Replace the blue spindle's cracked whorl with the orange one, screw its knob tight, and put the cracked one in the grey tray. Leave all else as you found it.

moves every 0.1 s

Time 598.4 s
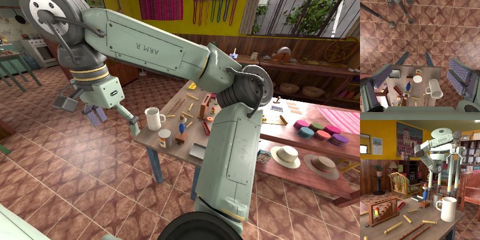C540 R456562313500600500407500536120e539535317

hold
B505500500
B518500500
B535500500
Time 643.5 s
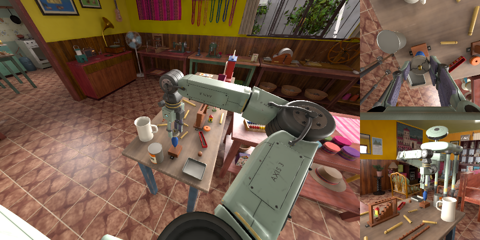C540 R495604351500600500564500577045e570550303

R500488500
R500480500
R501474499500501500500
R506475493500505500500
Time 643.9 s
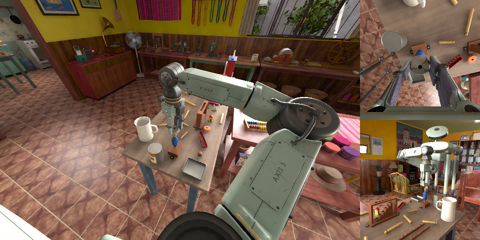C540 R495599351500600500564500577045e570547302

R516480483500512500500
R525490472500520500500
R533500463500529500500e529502460
R535512461499536500500e532512458
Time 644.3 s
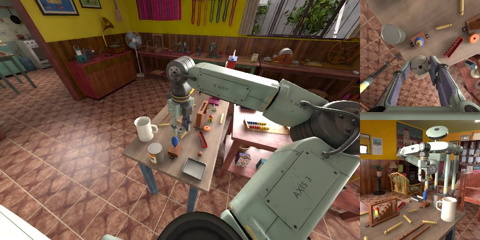C540 R504592341500600501582499557045e578544289

R534523463499541500500e529512456
R530535468499543500500
R523543475499541500500
R517550482499539500500e516521478
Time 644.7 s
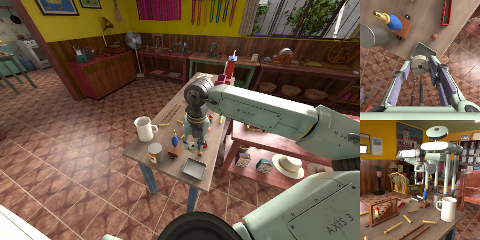C540 R515603329500600500600500510045e588548272

R511553488500534500500e513527490
R505548494500524500500e508521498
R502538497500515500500e503512501
R501524499500507500500e502508502
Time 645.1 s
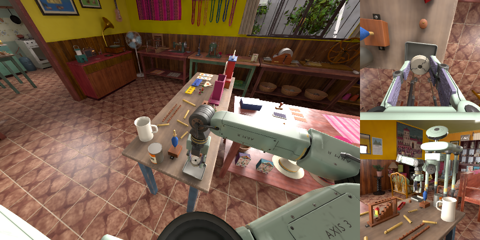C540 R519625324500600500594500465045e591557270

R500512500e501503501
R500504500e500501501
Re500501500
hold
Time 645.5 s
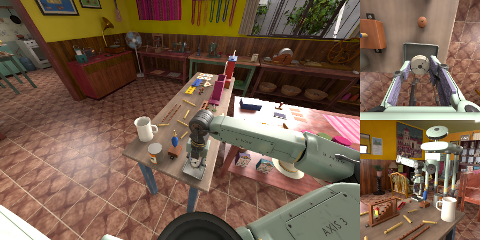C540 R519628324500600500593500464045e592558270

hold
hold
R501508501500502500500
R501517502500503500500
